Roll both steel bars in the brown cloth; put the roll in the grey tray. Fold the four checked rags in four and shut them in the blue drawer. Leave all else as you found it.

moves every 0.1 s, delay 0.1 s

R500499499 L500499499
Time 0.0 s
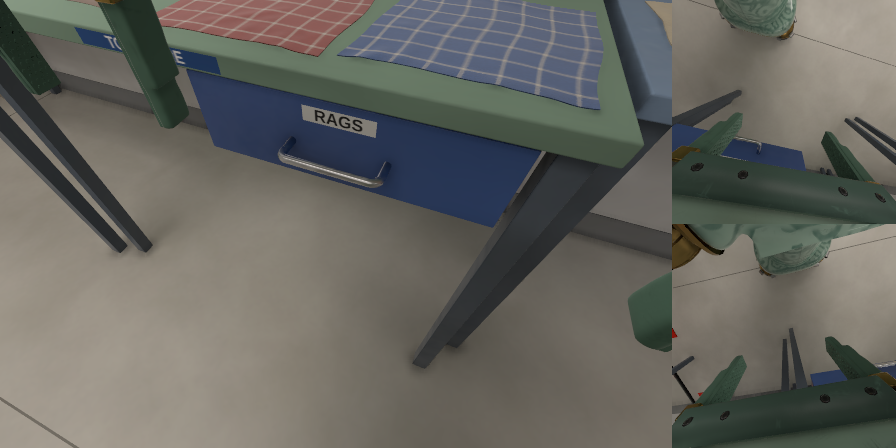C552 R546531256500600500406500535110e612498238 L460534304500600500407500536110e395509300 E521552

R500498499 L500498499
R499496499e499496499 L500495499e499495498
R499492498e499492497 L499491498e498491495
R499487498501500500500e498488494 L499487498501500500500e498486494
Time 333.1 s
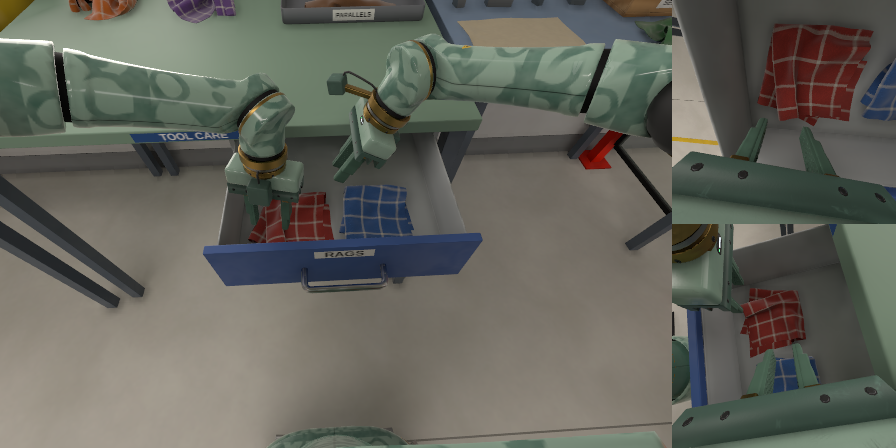C556 R503608351450586497494500600025e583543308 L472622330491598485599508489046e423536302 E497556

L502512493499490504500
L501515494
L501514495500499500500
L500510497
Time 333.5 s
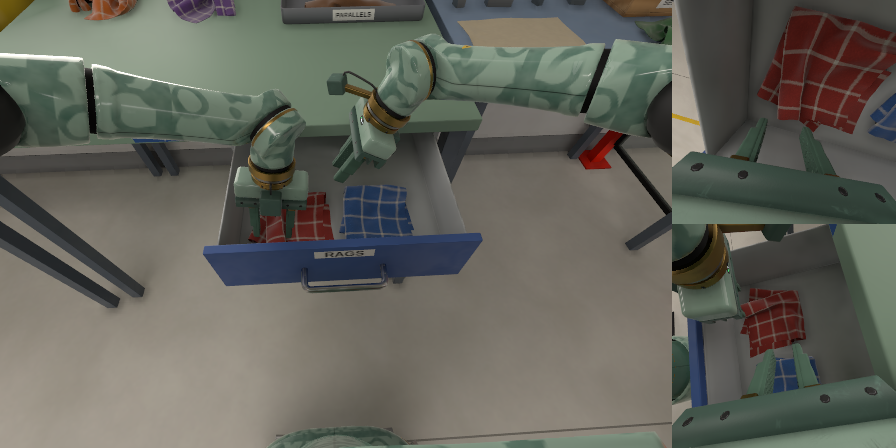C556 R503608351450586497494500600025e583543308 L473627328487597482599514503046e426540303 E497556

L500505499
hold
hold
hold
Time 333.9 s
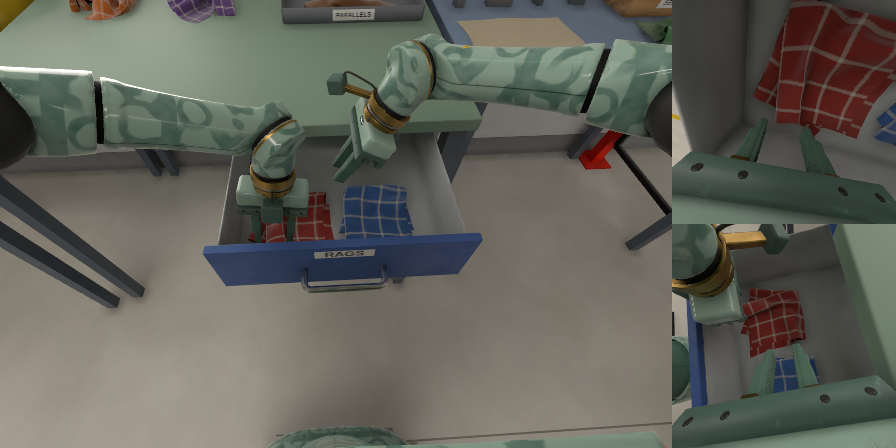C556 R503608351450586497494500600025e583543308 L473630327487597482599514504046e426542303 E497556

L500504500
L499509501
L499511501
L499511501
L499511501
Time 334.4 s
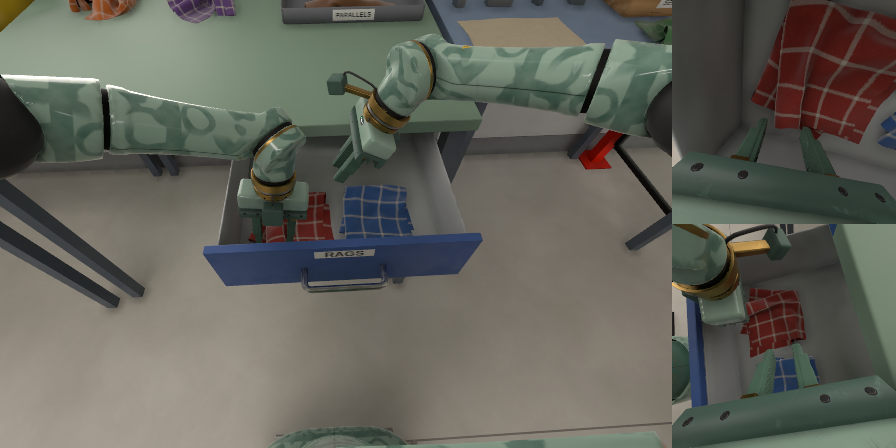C556 R503609351450586497494500600025e583543308 L473634327487597481599514504046e427544303 E497556

L499510501501500501500
hold
L500501500
hold
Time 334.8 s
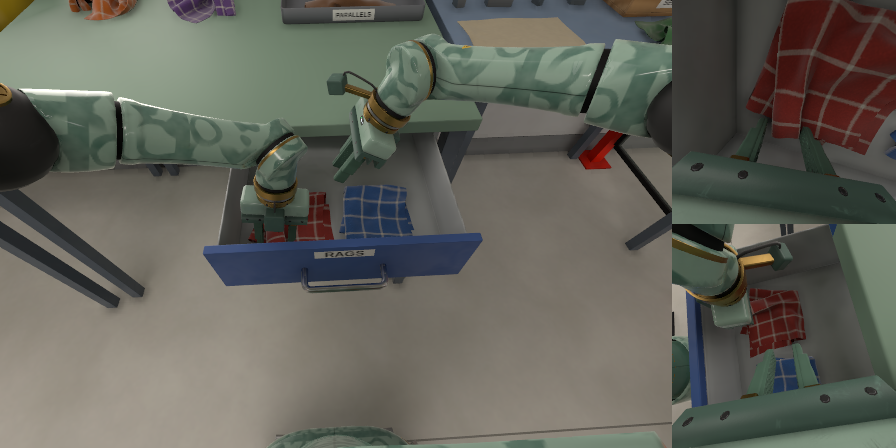C556 R503608351450586497494500600025e583543308 L472638328486597482599514504046e428546303 E497556

hold
L500500499500500500460
L500500499500500500460
L500499499500500500490
L500499500500500500495
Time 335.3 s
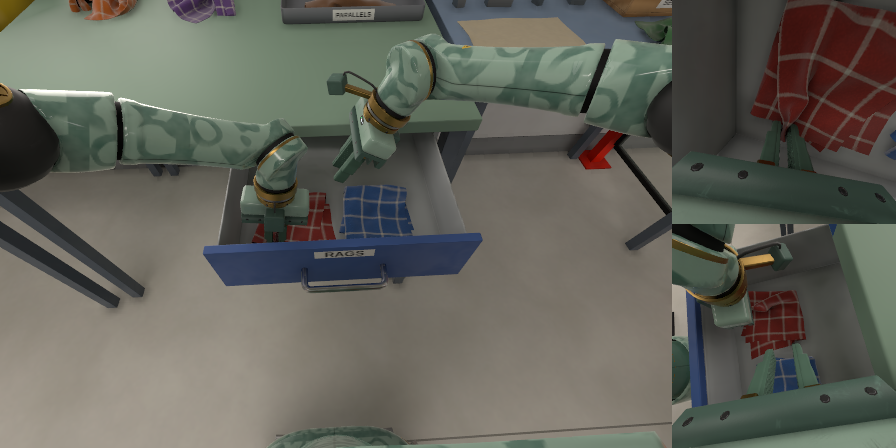C556 R503608351450586497494500600025e583543308 L472638328486597482599514504003e428547303 E497556

hold
hold
hold
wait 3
L499497499500501499500
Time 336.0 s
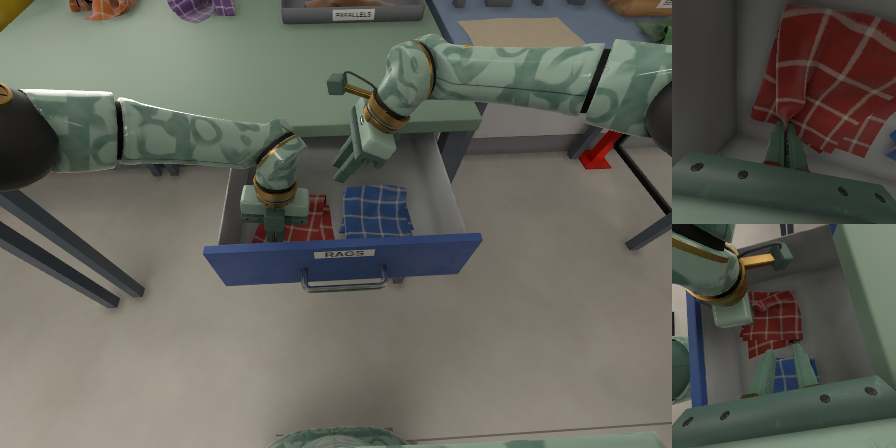C556 R503608351450586497494500600025e583543308 L472638328486597482599514504003e428546303 E497556

L498495500
L497493501500502500500
L496492501500503500500
L495491501500504500500
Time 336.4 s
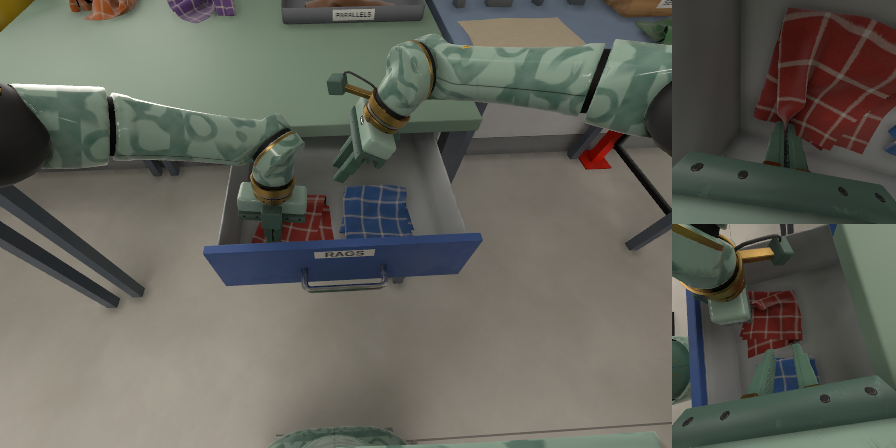C556 R503608351450586497494500600025e583543308 L471636328487598482599514501003e427545303 E497556

L493492501500504500500
L492495502500505500500
L491497503500506500500
L490498503500507500500
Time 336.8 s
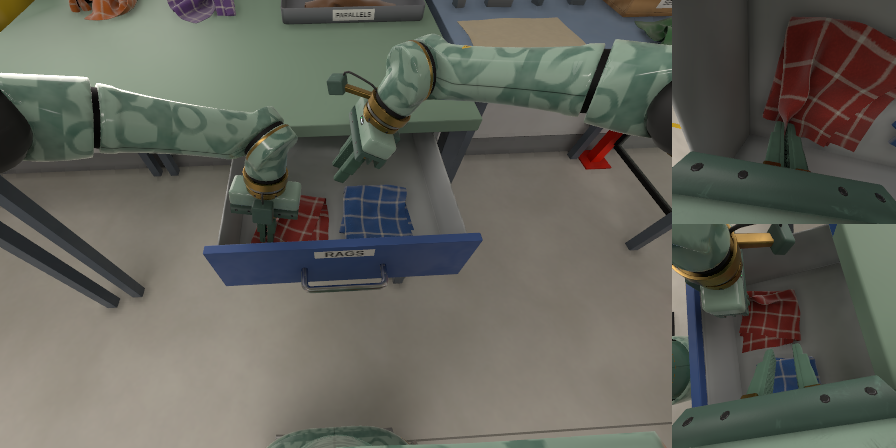C556 R503608351450586497494500600025e583543308 L468633329486598483599513495003e425543303 E497556

L490498503500507500500
L490499503500506500500
L491499503500506500500
L492499502500505500500
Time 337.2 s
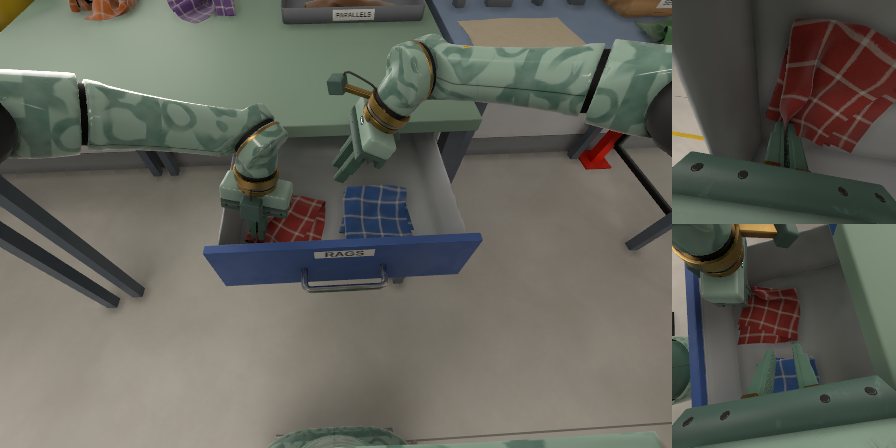C556 R503608351450586497494500600025e583543308 L464633331485598485598513485003e423541302 E497556

L495499501500503500500
hold
L499499500
hold
hold
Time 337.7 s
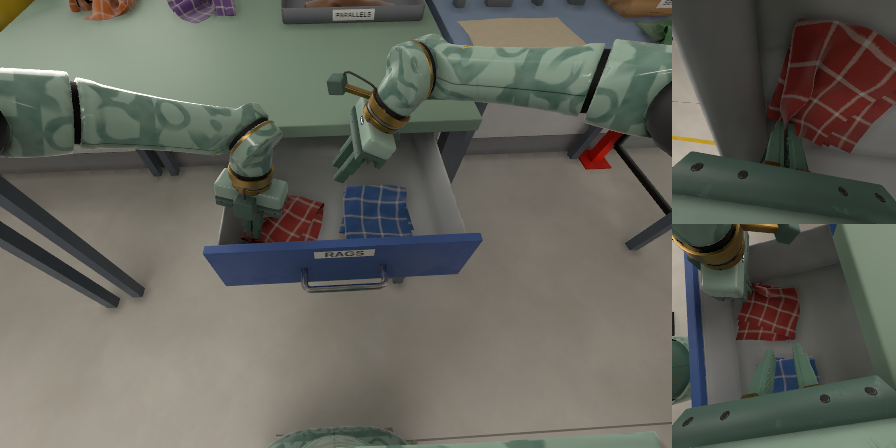C556 R503608351450586497494500600025e583543308 L462632331484598485597513481003e421541302 E497556

hold
L501502500500502500500
L501505500500503500500
L501507499500503501500
L501507499
